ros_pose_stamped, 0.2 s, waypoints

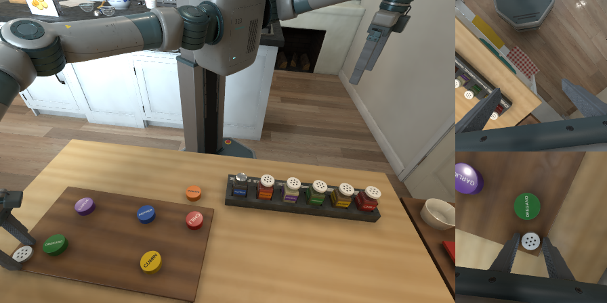R 205 -926 24, 0 0 -100, 71 -70 0, 48. L 586 -17 318, 0 0 -100, 0 100 0, 128. Base. Camera 703 -799 593, -45 58 -68, 75 65 5
right_pose: {position: {x: 0.2055, y: -0.9262, z: 0.0242}, orientation: {x: 0.923, y: 0.386, z: 0.001, w: 0.001}}
right_gripper: {position: 0.0481}
left_pose: {position: {x: 0.5861, y: -0.0168, z: 0.3181}, orientation: {x: 0.000, y: -1.000, z: -0.001, w: 0.001}}
left_gripper: {position: 0.1280}
base: {forward: 0.0000, left: 0.0000, turn_left: 0.000}

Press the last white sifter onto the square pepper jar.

right_pose: {position: {x: 0.2057, y: -0.9266, z: 0.0244}, orientation: {x: 0.923, y: 0.386, z: 0.001, w: 0.001}}
right_gripper: {position: 0.0030}
left_pose: {position: {x: 0.5859, y: -0.0170, z: 0.3182}, orientation: {x: 0.000, y: -1.000, z: -0.001, w: 0.001}}
